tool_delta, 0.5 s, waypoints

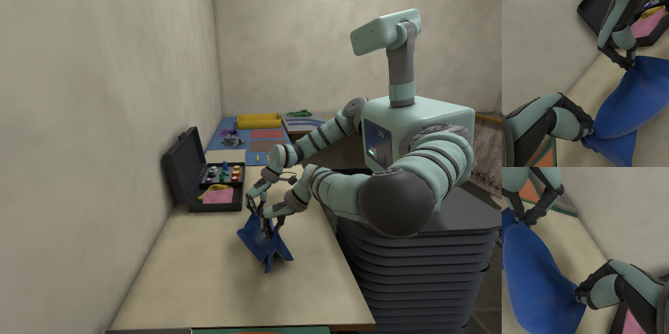R 1 465 745, 0 100 -1, -95 0 -33, 0, tips 12 35 104, 18 42 105, 3 40 105. L 41 452 605, -7 100 0, 99 7 -8, 0, tips 11 -37 104, 18 -42 105, 3 -42 107. Base. Camera 548, -2 38 93, 100 4 0

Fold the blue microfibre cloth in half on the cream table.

R487480460500499511500t507539474i496472483m501487492 L509490466496500505500t509463474i496528482m503519488 B500500500
